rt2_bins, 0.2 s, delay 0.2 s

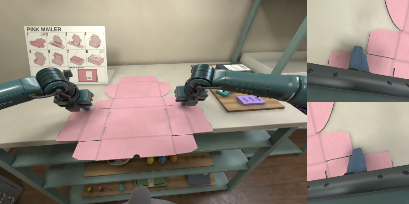R 548 -181 875, 50 -1 -87, -2 -100 1, 0. L 551 241 875, 49 -1 -87, -2 -100 0, 0. Base. Camera 115 -7 1237, 78 -7 -63, -8 -100 0

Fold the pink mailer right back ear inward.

0 128 128 128 128 128 128 255 128 128 128 128 128 128 255 128 128 128
